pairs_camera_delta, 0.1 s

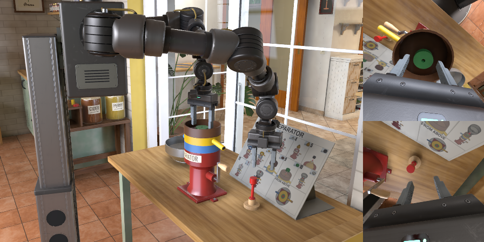R 288 154 1247, 0 96 27, 91 11 -39, 52. L 80 9 1368, 0 96 28, -77 -17 61, 70. Base. Camera 678, 0 -96 -28

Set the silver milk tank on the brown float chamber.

R: position x=+0 y=+0 z=+0 | L: position x=+1 y=-49 z=+5 rotation rx=+0.0 ry=+2.0 rz=+0.7 | base forward=+0 left=+0 turn_left=+0.0
